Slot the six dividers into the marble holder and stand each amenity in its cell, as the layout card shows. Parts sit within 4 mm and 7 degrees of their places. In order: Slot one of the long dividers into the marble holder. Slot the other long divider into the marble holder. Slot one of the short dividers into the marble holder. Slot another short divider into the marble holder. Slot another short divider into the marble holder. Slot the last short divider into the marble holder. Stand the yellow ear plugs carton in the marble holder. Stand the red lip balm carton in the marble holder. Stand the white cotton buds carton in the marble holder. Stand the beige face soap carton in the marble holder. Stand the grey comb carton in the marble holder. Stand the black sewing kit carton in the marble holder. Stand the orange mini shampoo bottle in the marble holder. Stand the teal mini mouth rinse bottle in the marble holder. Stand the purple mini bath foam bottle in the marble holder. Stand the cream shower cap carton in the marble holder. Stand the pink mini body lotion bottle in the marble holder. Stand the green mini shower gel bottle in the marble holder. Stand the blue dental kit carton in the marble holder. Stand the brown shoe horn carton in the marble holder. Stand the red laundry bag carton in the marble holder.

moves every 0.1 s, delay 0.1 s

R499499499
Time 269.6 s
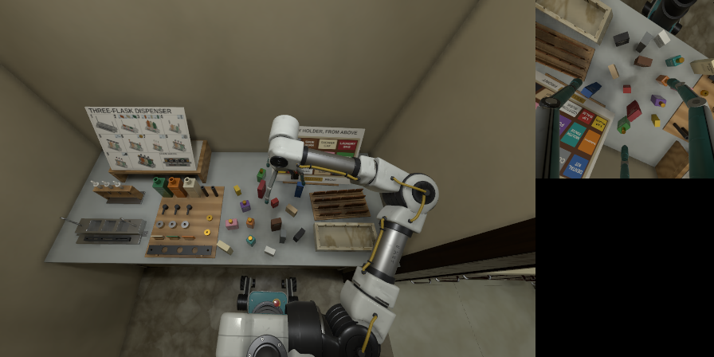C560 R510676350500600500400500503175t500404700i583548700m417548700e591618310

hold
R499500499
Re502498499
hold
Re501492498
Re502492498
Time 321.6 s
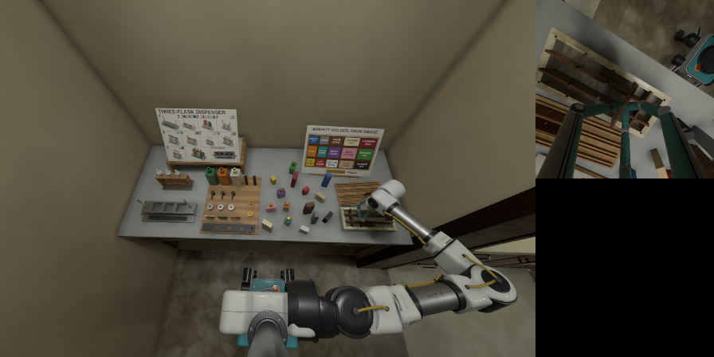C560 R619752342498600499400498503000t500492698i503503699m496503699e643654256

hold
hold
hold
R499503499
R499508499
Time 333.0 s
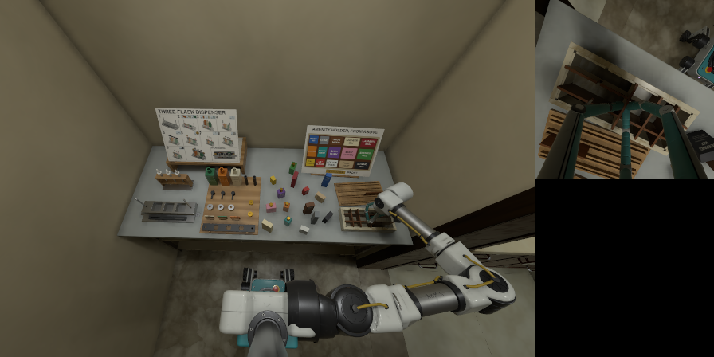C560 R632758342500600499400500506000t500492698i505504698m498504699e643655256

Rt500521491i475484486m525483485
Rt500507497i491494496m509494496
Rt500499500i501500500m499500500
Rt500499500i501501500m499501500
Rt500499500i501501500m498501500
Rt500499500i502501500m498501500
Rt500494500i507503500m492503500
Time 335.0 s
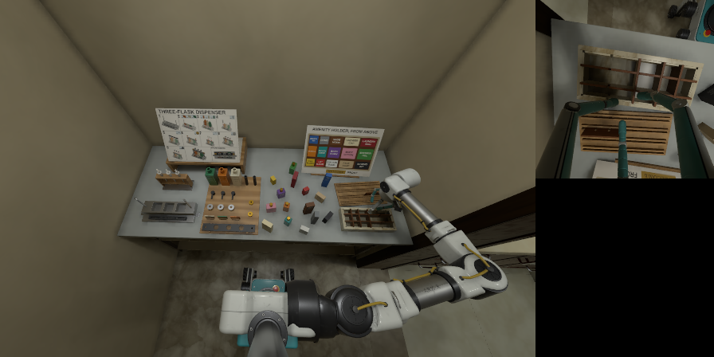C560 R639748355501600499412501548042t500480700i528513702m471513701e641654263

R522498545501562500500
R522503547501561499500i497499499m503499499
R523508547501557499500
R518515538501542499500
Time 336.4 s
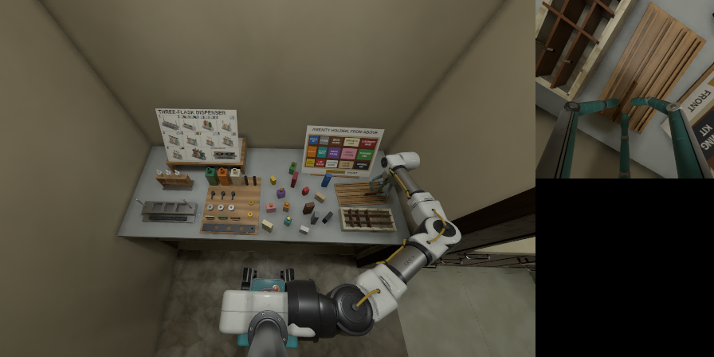C560 R651755380500600500494500600026t500480700i517510700m483510699e630659292

R497517501t500506500i496497500m504498500e493507511
R498512500t500506500i496497500m504498500
Rt500506500i496497500m504498500
R499501497t500506500i495498500m504497500
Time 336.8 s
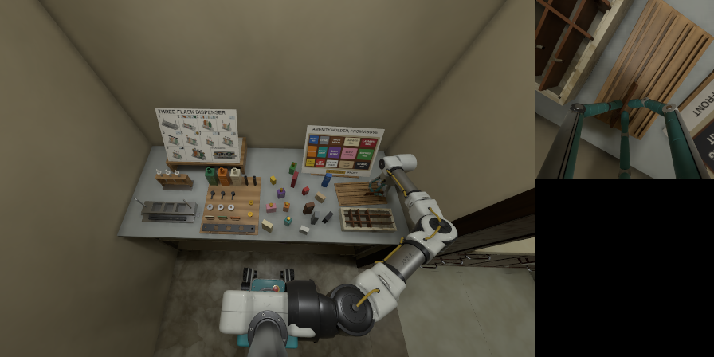C560 R651760380500600500494500600011t500490700i511506700m489507699e628660294

Rt500501500i500500499m504497500
Rt500500499i501500500m504497500
Rm505496500
Rm505496499
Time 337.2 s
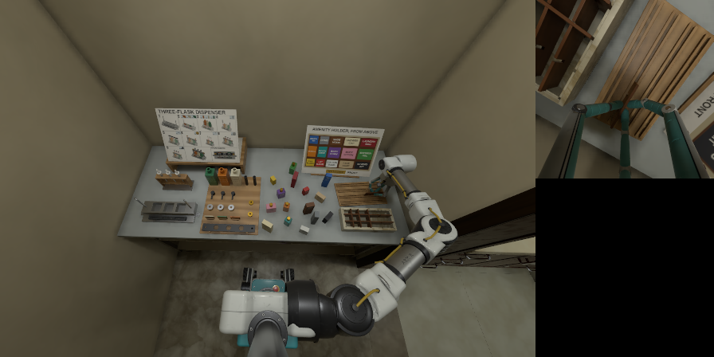C560 R651760380500600500494500600008t500490700i510506700m492505700e629660294

Rt500502499i498498499m502498498
Rt500513495i485491493m515490492
Rt500524490i472484486m527483485
Rt500531486i468480482m533478480
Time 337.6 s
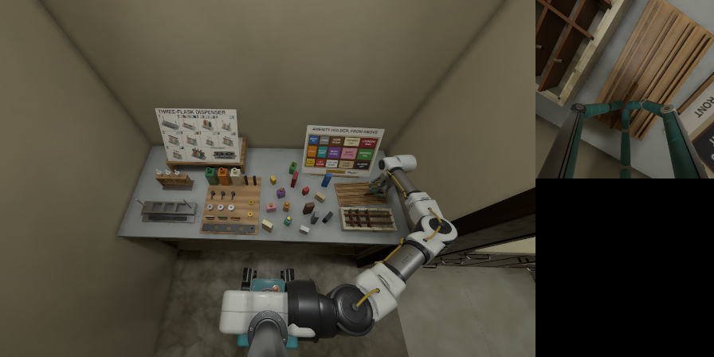C560 R651760380500600500494500600002t500491699i506504698m497504698e628660294

Ri468480481
Rm533479479
R498494498t500528487
R498486498
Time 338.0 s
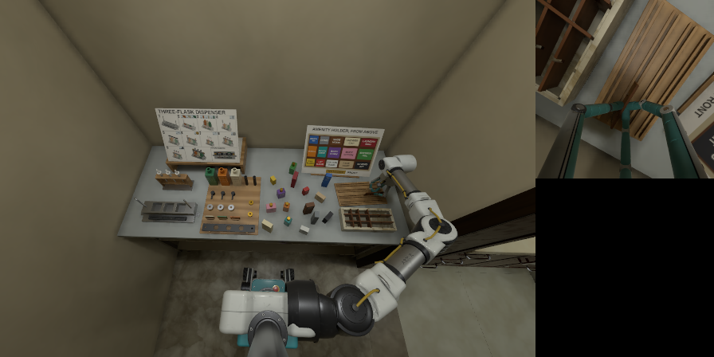C560 R651760380500600500494500600000t500492698i505504697m498504698e628660294

R498473494500497500500
R498457487500493500500
R496451476500480500500
R495455462500463499500
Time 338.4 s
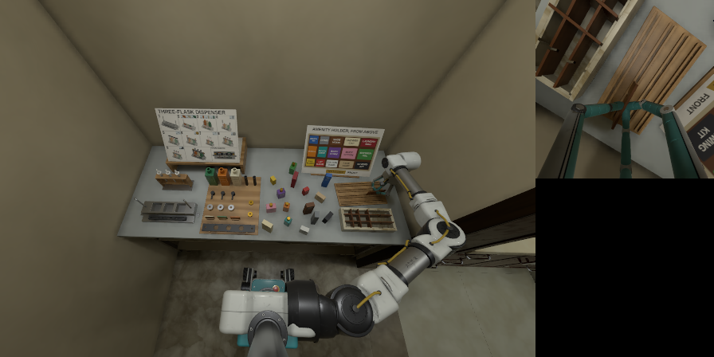C560 R651751378500600500490500599000t500492698i505504697m498504698e631658290

R494467453500449498500
R494479450501441498500e521491446
R494490449501438498500
R493496449501437499500
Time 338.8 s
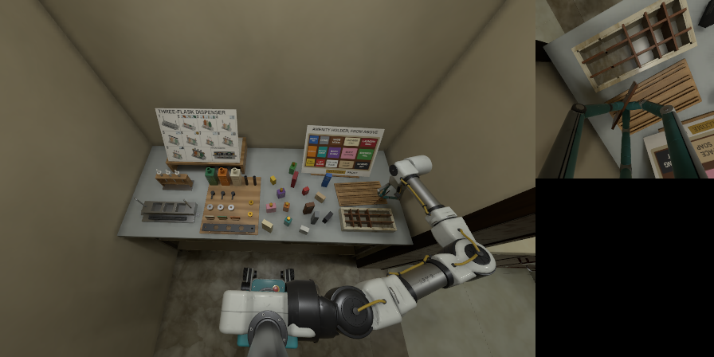C560 R649741364503600502438500578000t500492698i505504697m498504698e638653274

R493502448501438499500
R493508447501442499500
R494514453501454500500
R495517467501472500500
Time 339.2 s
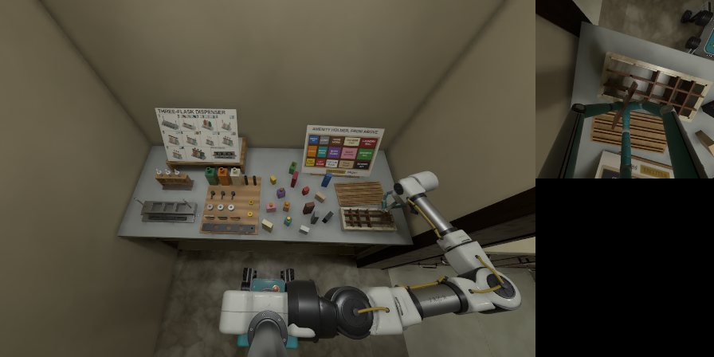C560 R648742347502600505402501520000t500493698i505504697m498504698e643653255

R497515481500487500500
hold
R499504497
R499500498
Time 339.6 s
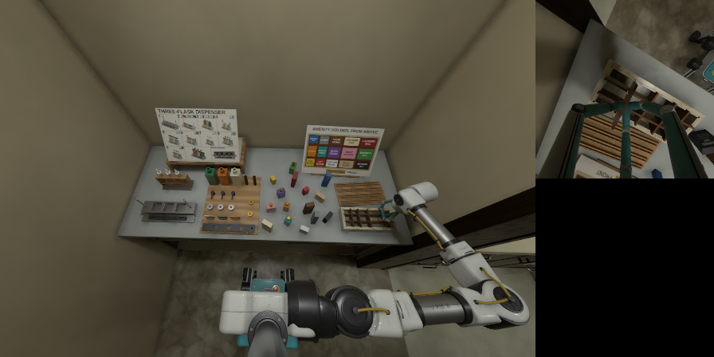C560 R647747341501600506400501503000t500493698i505504697m498504698e643653247

hold
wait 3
R499503500501503501500
R500507501501505501500
R500509500501505501500
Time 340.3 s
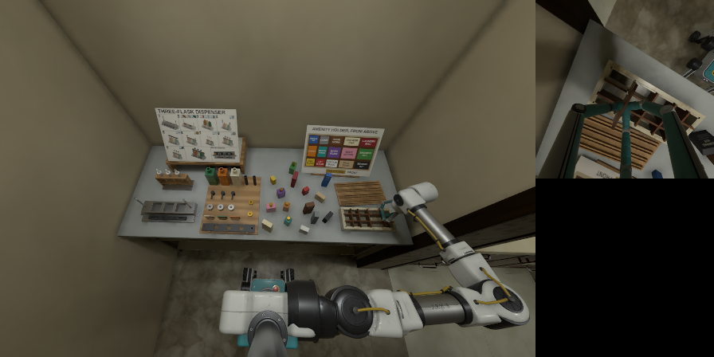C560 R647747341501600506400500504000t500493698i505504697m498504698e643653247

R499507500
R499504500501501500500
R499502500
R500502499
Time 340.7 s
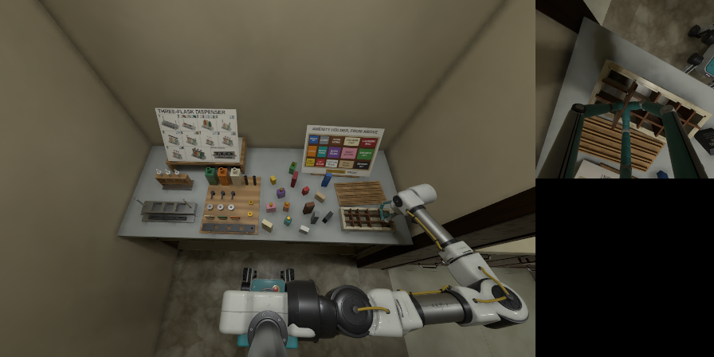C560 R647750342500600506400499508000t500492698i505504697m498504698e643654247

hold
R500501497
R499501497
R498501497499500500500
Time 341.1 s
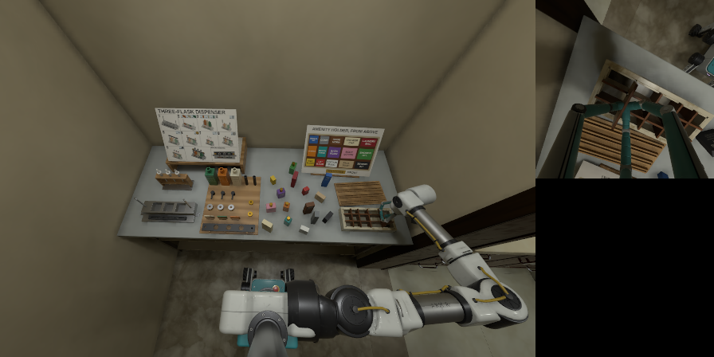C560 R647751342500600507400499508000t500493698i505504697m498504698e643654247

R497501498
hold
R497500500499500500500
R498500501498500500500
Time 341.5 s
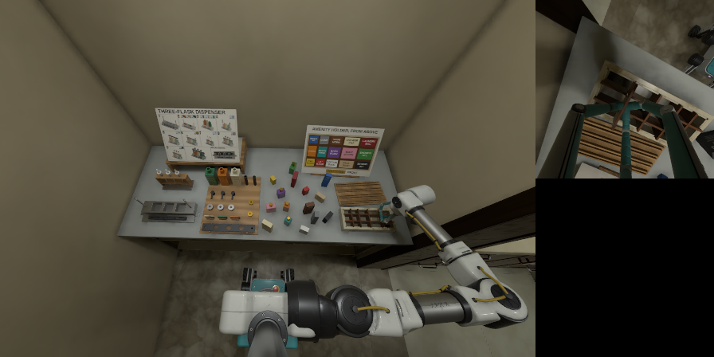C560 R647752341500600506400499508000t500493698i505504698m498504698e643654248

R499501502497500500500
R500501502497500500500m532478480
R500501501497500500500
hold
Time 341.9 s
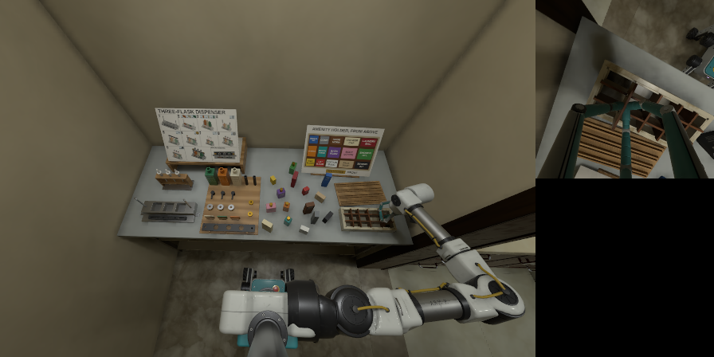C560 R647752342500600503400500508000t500493698i505504698m498504698e643654250

hold
hold
R499494500
R499489500
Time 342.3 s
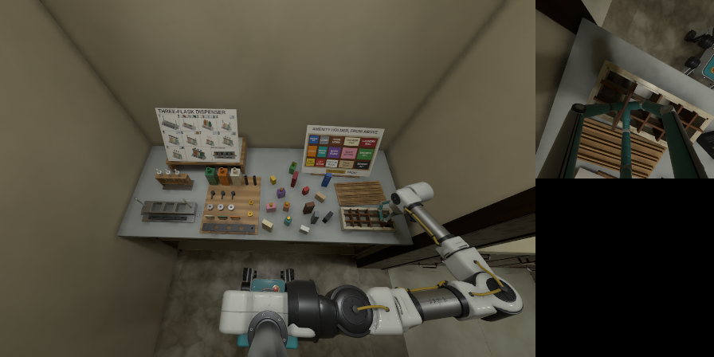C560 R647752342500600502400500508000t500493698i505504698m498504698e643654252

R499484500
R499484499
R499488498
hold
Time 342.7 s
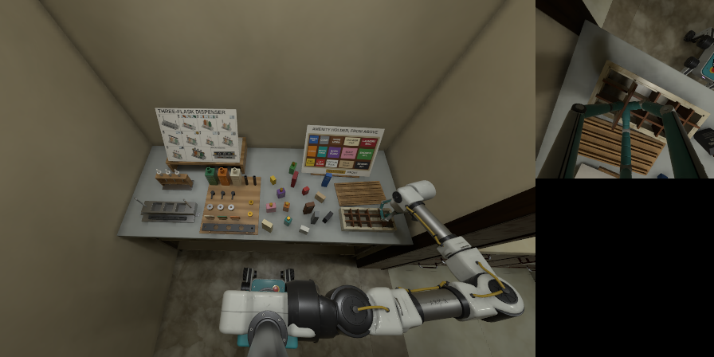C560 R647749342500600502400500508000t500493698i505504698m498504698e643654251

hold
hold
hold
R499496500495500500500
R499495500491501500500
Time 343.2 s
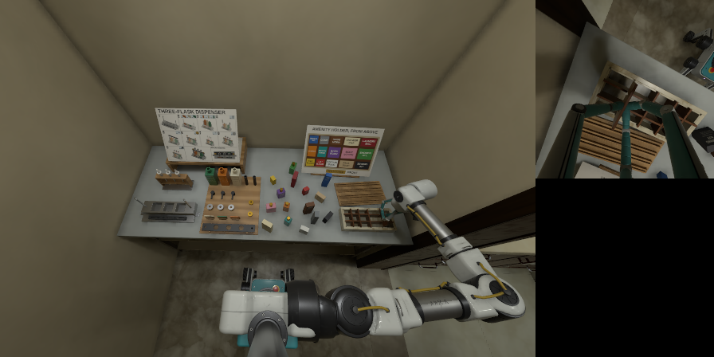C560 R647748342500600501400500508000t500493698i505504698m498504698e643653250

R498495500491501501500
hold
R499497498498500500500
hold
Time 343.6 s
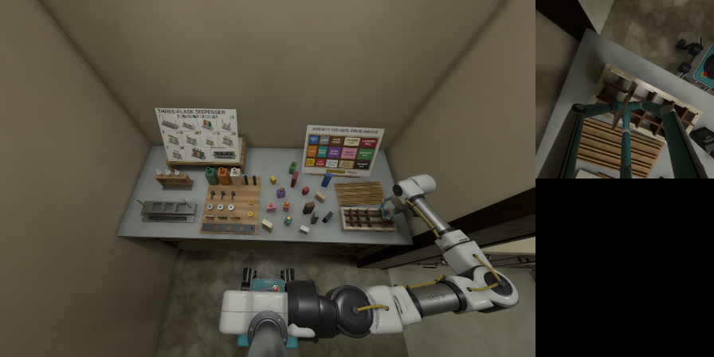C560 R647747341499600493400500509000t500493698i505504698m498504698e642654255

hold
hold
hold
hold
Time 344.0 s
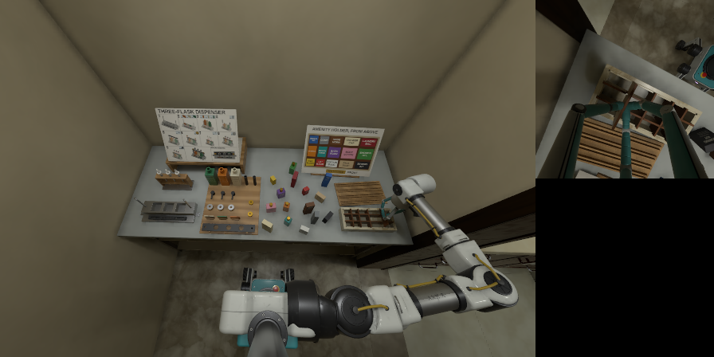C560 R647746341499600493400500509000t500493698i505504698m498504698e642654256

R499503499503500500500
R499507499506499500500
R499509498
R498507499
R498504500
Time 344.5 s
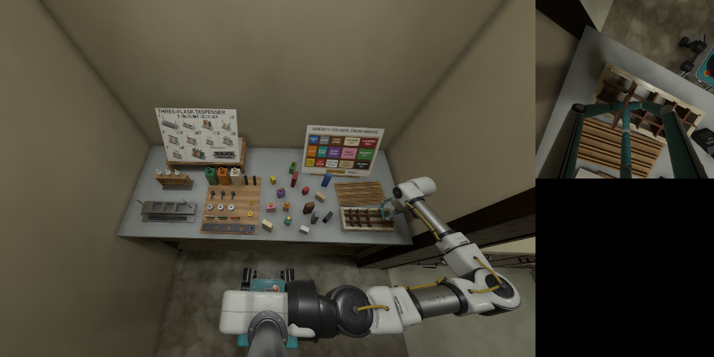C560 R647748341499600497400499508000t500493698i505504698m498504698e643654254

R499503500501500500500
R500501499
R501501498
R500501497
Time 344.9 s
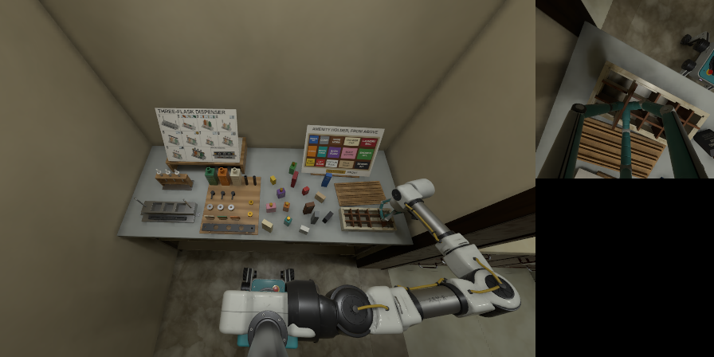C560 R647750342499600498400499508000t500493698i505504698m498504698e643654253

R499501497
R498501497499500500500
hold
R497500499
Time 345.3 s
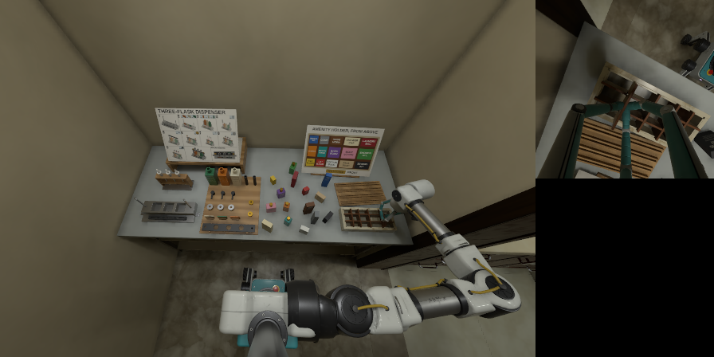C560 R647751341499600498400499508000t500493698i505504697m498504698e643654253

R497501499499500500500
R498501500498500500500
R500502501497500500500
R500502501497500500500
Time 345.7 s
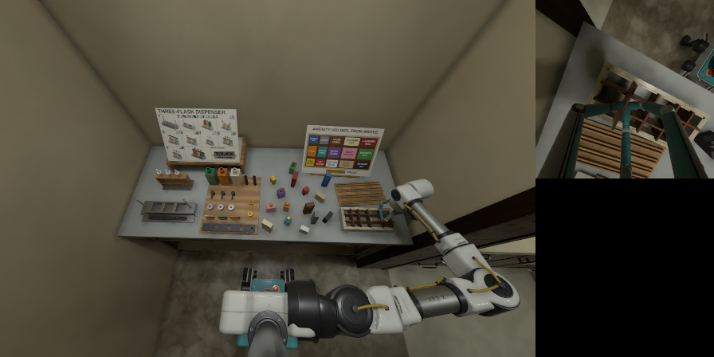C560 R647751341499600497400499508000t500493698i505504697m498504698e643654254

R499501501497500500500
hold
R499499499
hold
